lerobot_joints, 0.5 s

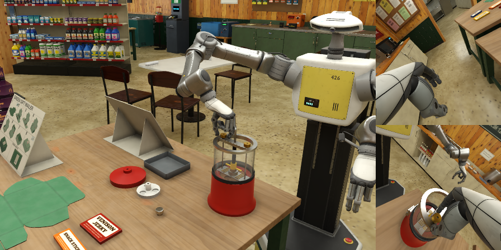R joints 98 71 -111 90 -30 59 92, 581 -225 290, 0 -2 -100, -16 99 -2, 19, tips 15 26 134, 17 76 135, 6 47 80, -11 43 71. L joints 42 63 -47 130 37 -89 77, 599 272 204, 0 0 -100, -98 -17 0, 56, tips 13 -15 134, 26 -87 135, 7 -87 135, -11 -43 72. Torso joints 681. Base. Camera 1569 411 794, -72 -59 -37, -64 77 0
{"right_j1.pos": 98.4, "right_j2.pos": 71.1, "right_j3.pos": -111.2, "right_j4.pos": 90.4, "right_j5.pos": -30.2, "right_j6.pos": 59.1, "right_j7.pos": 92.2, "right_grip.pos": 18, "right_thumb_x.pos": 14.6, "right_thumb_y.pos": 26.3, "right_thumb_z.pos": 134.0, "right_index_x.pos": 16.8, "right_index_y.pos": 75.5, "right_index_z.pos": 135.0, "right_middle_x.pos": 6.3, "right_middle_y.pos": 46.7, "right_middle_z.pos": 79.6, "right_ring_x.pos": -10.6, "right_ring_y.pos": 43.3, "right_ring_z.pos": 70.9, "left_j1.pos": 42.1, "left_j2.pos": 62.8, "left_j3.pos": -47.1, "left_j4.pos": 129.7, "left_j5.pos": 37.4, "left_j6.pos": -88.6, "left_j7.pos": 77.1, "left_grip.pos": 54, "left_thumb_x.pos": 12.7, "left_thumb_y.pos": -14.8, "left_thumb_z.pos": 133.9, "left_index_x.pos": 25.5, "left_index_y.pos": -86.6, "left_index_z.pos": 135.5, "left_middle_x.pos": 7.3, "left_middle_y.pos": -87.0, "left_middle_z.pos": 135.3, "left_ring_x.pos": -10.6, "left_ring_y.pos": -43.5, "left_ring_z.pos": 71.9, "t1.pos": 681.3, "forward.pos": 0.0, "left.pos": 0.0, "turn_left.pos": 0.0}

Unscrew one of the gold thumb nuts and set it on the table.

{"right_j1.pos": 104.6, "right_j2.pos": 77.0, "right_j3.pos": -118.9, "right_j4.pos": 101.0, "right_j5.pos": -34.2, "right_j6.pos": 37.7, "right_j7.pos": 118.2, "right_grip.pos": 18, "right_thumb_x.pos": 14.8, "right_thumb_y.pos": 26.7, "right_thumb_z.pos": 134.0, "right_index_x.pos": 16.6, "right_index_y.pos": 74.8, "right_index_z.pos": 134.9, "right_middle_x.pos": 6.2, "right_middle_y.pos": 46.7, "right_middle_z.pos": 79.5, "right_ring_x.pos": -10.6, "right_ring_y.pos": 43.3, "right_ring_z.pos": 71.0, "left_j1.pos": 42.2, "left_j2.pos": 62.7, "left_j3.pos": -47.2, "left_j4.pos": 129.6, "left_j5.pos": 37.5, "left_j6.pos": -88.7, "left_j7.pos": 77.0, "left_grip.pos": 54, "left_thumb_x.pos": 12.8, "left_thumb_y.pos": -14.6, "left_thumb_z.pos": 133.9, "left_index_x.pos": 25.5, "left_index_y.pos": -86.4, "left_index_z.pos": 135.5, "left_middle_x.pos": 7.3, "left_middle_y.pos": -87.1, "left_middle_z.pos": 135.4, "left_ring_x.pos": -10.6, "left_ring_y.pos": -44.2, "left_ring_z.pos": 71.5, "t1.pos": 680.8, "forward.pos": 0.0, "left.pos": 0.0, "turn_left.pos": 0.0}
